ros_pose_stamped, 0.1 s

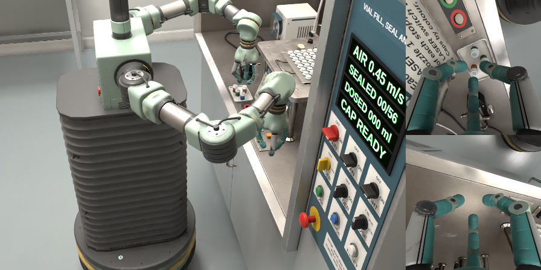R 449 -372 125, 0 0 -100, 27 96 0, 34, tips 0 -25 147, 22 13 147, -22 12 147. L 499 85 99, 0 0 -100, -100 -9 0, 24, tips 0 20 147, 17 -10 147, -17 -10 147. Base. Camera -29 -1459 1093, 18 76 -62, 98 -22 1
right_pose: {position: {x: 0.4495, y: -0.3721, z: 0.1248}, orientation: {x: 0.134, y: 0.991, z: 0.001, w: 0.000}}
right_gripper: {position: 0.0338}
right_thumb: {thumb_x: 0.0000, thumb_y: -0.0247, thumb_z: 0.1469}
right_index: {index_x: 0.0216, index_y: 0.0126, index_z: 0.1468}
right_middle: {middle_x: -0.0218, middle_y: 0.0124, middle_z: 0.1467}
left_pose: {position: {x: 0.4986, y: 0.0853, z: 0.0993}, orientation: {x: 0.737, y: -0.676, z: -0.001, w: 0.000}}
left_gripper: {position: 0.0237}
left_thumb: {thumb_x: 0.0000, thumb_y: 0.0198, thumb_z: 0.1469}
left_index: {index_x: 0.0172, index_y: -0.0100, index_z: 0.1468}
left_middle: {middle_x: -0.0171, middle_y: -0.0101, middle_z: 0.1468}
base: {forward: 0.0000, left: 0.0000, turn_left: 0.000}

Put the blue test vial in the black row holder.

right_pose: {position: {x: 0.4489, y: -0.3716, z: 0.1255}, orientation: {x: 0.134, y: 0.991, z: 0.000, w: 0.001}}
right_gripper: {position: 0.0337}
right_index: {index_x: 0.0219, index_y: 0.0127, index_z: 0.1469}
right_middle: {middle_x: -0.0212, middle_y: 0.0127, middle_z: 0.1469}
left_pose: {position: {x: 0.4972, y: 0.0855, z: 0.0946}, orientation: {x: 0.737, y: -0.676, z: -0.001, w: 0.001}}
left_gripper: {position: 0.0239}
left_thumb: {thumb_x: 0.0000, thumb_y: 0.0197, thumb_z: 0.1469}
left_index: {index_x: 0.0174, index_y: -0.0103, index_z: 0.1469}
left_middle: {middle_x: -0.0174, middle_y: -0.0103, middle_z: 0.1469}
base: {forward: 0.0001, left: -0.0001, turn_left: 0.000}
